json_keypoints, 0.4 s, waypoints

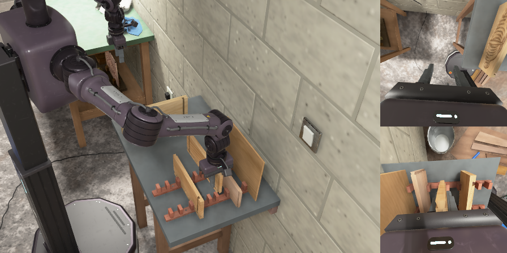R 371 -538 132, 1 -1 -100, -98 18 -2, 14. L 435 234 240, 0 0 -100, -22 -98 0, 50. Base. Camera -290 -1264 1286, 45 59 -67, 80 -60 0
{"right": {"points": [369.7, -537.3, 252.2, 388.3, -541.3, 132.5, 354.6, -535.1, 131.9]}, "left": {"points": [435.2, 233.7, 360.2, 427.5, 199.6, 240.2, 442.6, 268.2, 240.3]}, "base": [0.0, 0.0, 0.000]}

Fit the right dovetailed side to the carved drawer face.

{"right": {"points": [364.7, -464.3, 288.5, 375.7, -462.5, 168.6, 356.2, -466.7, 168.4]}, "left": {"points": [435.4, 233.5, 360.0, 427.7, 199.2, 240.0, 442.8, 267.7, 240.0]}, "base": [0.1, 0.1, 0.000]}
